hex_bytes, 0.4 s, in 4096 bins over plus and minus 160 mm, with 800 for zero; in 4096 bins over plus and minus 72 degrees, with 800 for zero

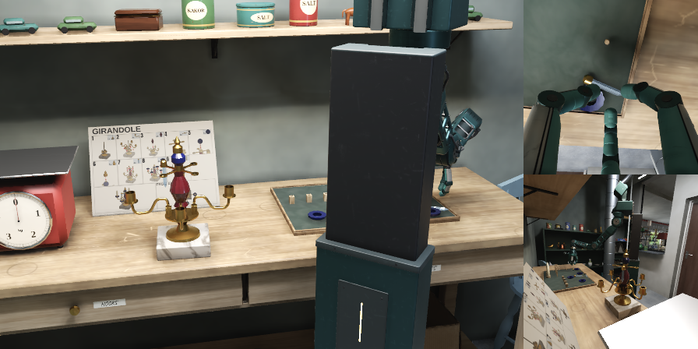R 563 679 1732, 2 100 5, 98 -1 -21, 31, tips 0 -24 153, 21 12 152, -21 12 152. Base. Camera 761, 0 34 94, 100 1 0

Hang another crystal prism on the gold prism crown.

7787308DA8177CD848C86800800800800800800800800800800800800
